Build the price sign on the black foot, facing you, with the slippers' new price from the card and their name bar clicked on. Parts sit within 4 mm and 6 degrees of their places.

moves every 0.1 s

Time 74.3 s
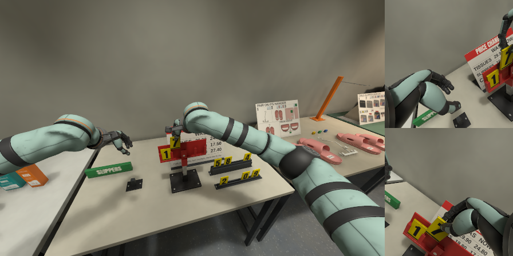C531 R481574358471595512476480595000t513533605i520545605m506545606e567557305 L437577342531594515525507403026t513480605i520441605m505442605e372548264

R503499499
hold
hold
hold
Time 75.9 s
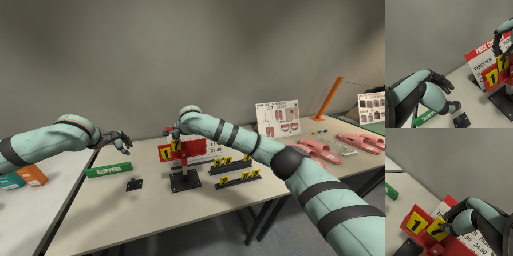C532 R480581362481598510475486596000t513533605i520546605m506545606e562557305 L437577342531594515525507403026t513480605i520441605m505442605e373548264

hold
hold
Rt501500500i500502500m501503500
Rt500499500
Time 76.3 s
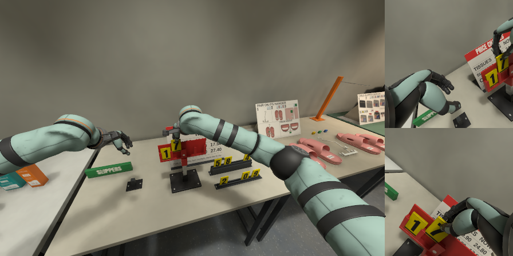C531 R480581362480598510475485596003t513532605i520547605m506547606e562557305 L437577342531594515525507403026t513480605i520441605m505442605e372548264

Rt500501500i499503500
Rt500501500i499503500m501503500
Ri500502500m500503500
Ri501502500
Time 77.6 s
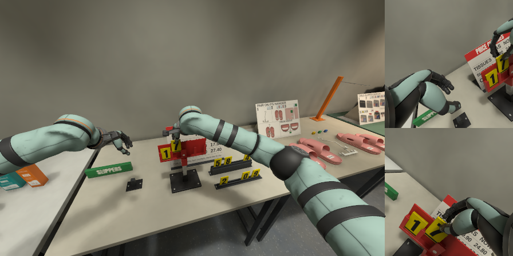C531 R480582362480598510475485596012t513530605i521555605m508555606e562558305 L437577342531594515525507403026t513480605i520441605m505442605e373548264

R501513499
R501514499
R501513499
R501511499
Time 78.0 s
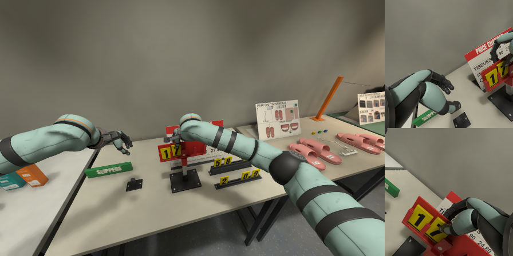C531 R480588362480598510475486596014t513529606i521555605m508556606e562562305 L437577342531594515525507403026t513480605i520441605m505442605e372548264

R501506499
hold
hold
hold
Rt499493498i499500500m498500500
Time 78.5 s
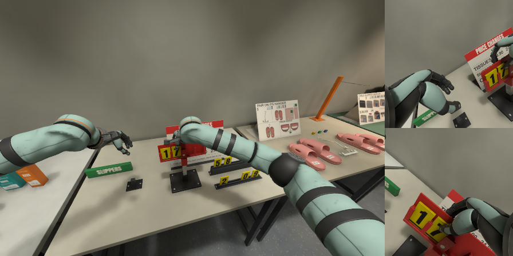C531 R480590362480598510475485596014t513529606i521555605m508556606e562563305 L437577342531594515525507403026t513480605i520441605m505442605e372548264

Rt499490498i499502500m498501500
Rt499490498
Rt500496500
R501493498
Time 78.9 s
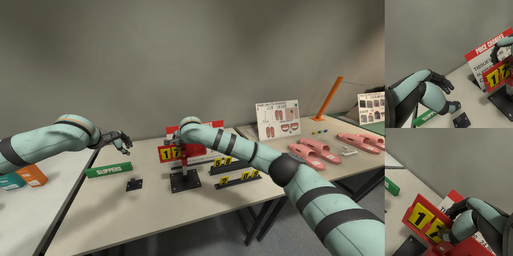C532 R480590362481598510475486596024t512520604i520557605m506557606e562563304 L437577342531594515525507403026t513480605i520441605m505442605e373548264

R502486497t500502501
R502476495
R502466494t500501500
R510465496500500501500
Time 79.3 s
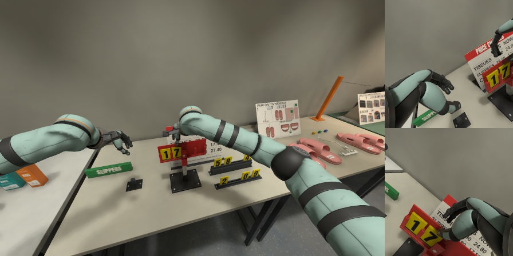C532 R481579361480598510475485596023t512522605i520557605m506557606e563558305 L437577342531594515525507403026t513480605i520441605m505442605e373548264

R523472499500500502500
R536482505501500502500
R546492511501499502500
R551498513
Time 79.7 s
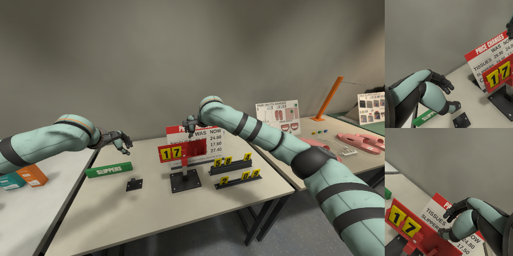C531 R498573365477597511475483595022t512522605i520557605m506557606e575556304 L437577342531594515525507403026t513480605i520441605m505442605e373548264

R553500514500500502500
R552504514501500502500
R550510514501500501500
R545519513501500502500
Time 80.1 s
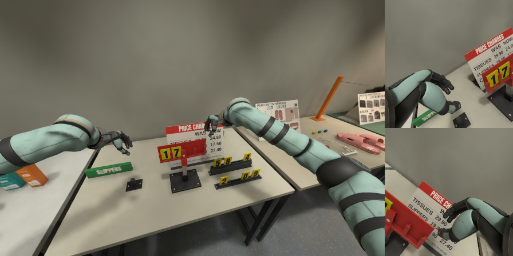C531 R520577371474596512475482595022t512522605i520557605m506557606e589560298 L437577342531594515525507403026t513480605i520441605m505442605e372548264

R539529511501500503500
R531539509
R522546508501500502500
R515549506
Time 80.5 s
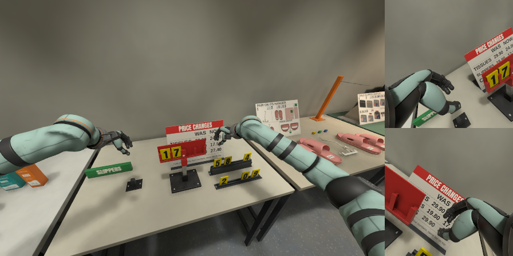C532 R532595376471595513475480595023t512522605i520557605m506557606e596570292 L437577342531594515525507403026t513480605i520441605m505442605e372548264

R511549504501500501500
R508545502501500502500
R505538500
R502532499501501501500
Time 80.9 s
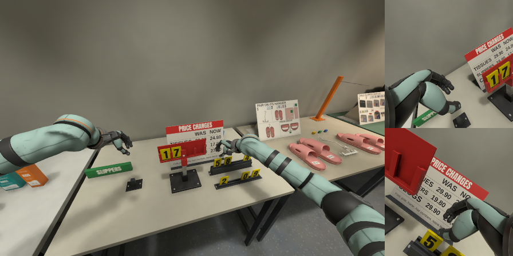C532 R535615377469594513476479595023t512522605i520557605m506557606e596581288 L437577342531594515525507403026t513480605i520441605m505442605e372548264

R500527499
R501522499
R500517499
R500510499
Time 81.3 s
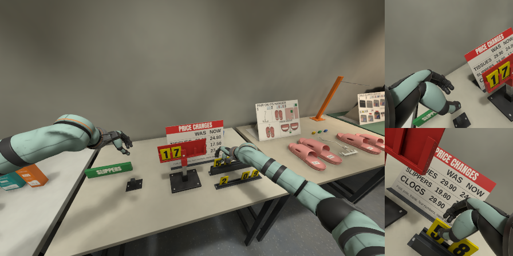C532 R535625377469594514476478595023t512522605i520557605m506557606e594586286 L437577342531594515525507403026t513480605i520441605m505442605e372548264

R500503499
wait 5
R500498499
hold
R500498498
hold
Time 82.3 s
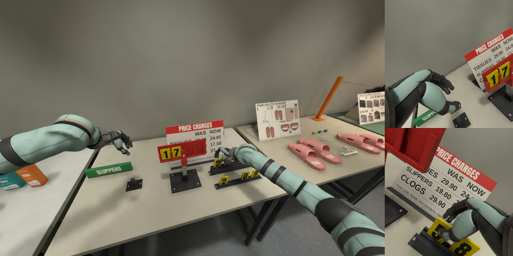C532 R535625377469594514476478595023t512522605i520557605m506557606e593587286 L437577342531594515525507403026t513480605i520441605m505442605e372548264

hold
Rt500503500i500497500m500496500
Rt500505500i500495500m500494500
Rt500505500m500494500
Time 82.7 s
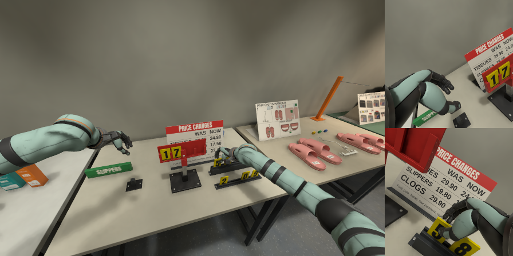C532 R535625377469594514476478595016t513525605i520554605m506553606e593587286 L437577342531594515525507403026t513480605i520441605m505442605e372548264

Rt500505500i500495500m500494500
Rt500505500i500495500m500494500
Rt500505500i500495500m500494500
Rt500505500i500495500m500494499
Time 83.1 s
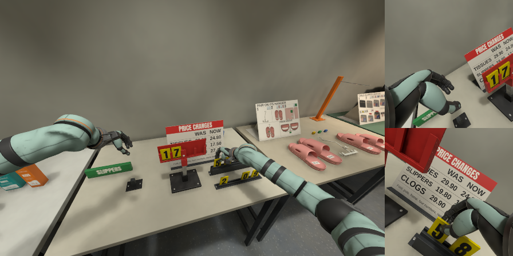C531 R535625377469594514476478595004t513530605i521548605m506546606e593587286 L437577342531594515525507403026t513480605i520441605m505442605e372548264

Rt500505500i500494500m500495499
Rt500500499i499494500m499499500
Rt500505498i499498499m499497498
Rt501510497i498498498m499495498
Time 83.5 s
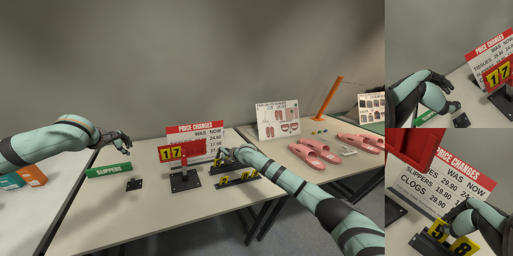C531 R535625377469594514476478595002t512530605i520545606m505544606e593587286 L437577342531594515525507403026t513480605i520441605m505442605e372548264

Rt501512496i499497497m500495497
hold
Rt501511496i499495498m499493497
hold
hold
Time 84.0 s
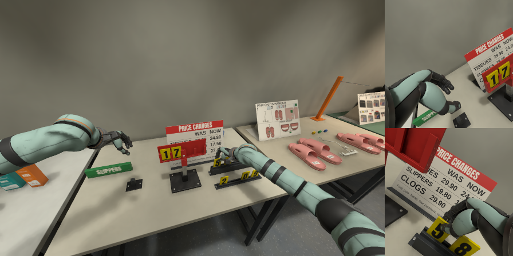C531 R535625377469594514476478595000t513532604i520546606m505545606e593587286 L437577342531594515525507403026t513480605i520441605m505442605e372548264

R500497499
R500491499
R500483499
R501473499e505485505
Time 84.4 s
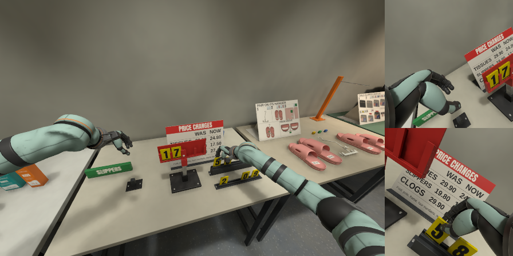C532 R534622377469594514476478595000t513532604i520546606m505544606e594585287 L437577342531594515525507403026t513480605i520441605m505442605e372548264

R501464499
R499455497
R497449494500499501500
R493448488
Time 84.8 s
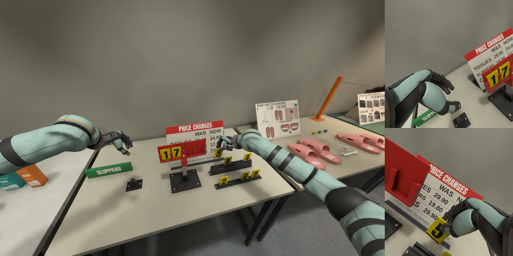C531 R534603376468594514476478594000t513532604i520546606m505544606e598576289 L437577342531594515525507403026t513480605i520441605m505442605e372548264

R488450482
R481455476
R475460473
R468467472
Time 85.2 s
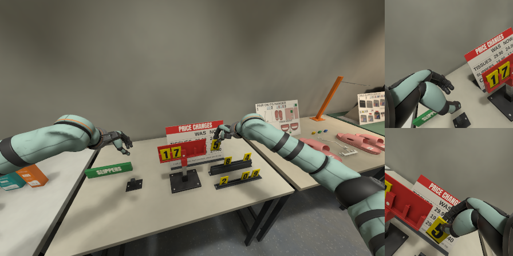C531 R526583367468594514476477594000t513532604i520546606m505544606e599567291 L437577342531594515525507403026t513480605i520441605m505442605e372548264

R462472474
R458478479t500510497
R457483485
R461490495
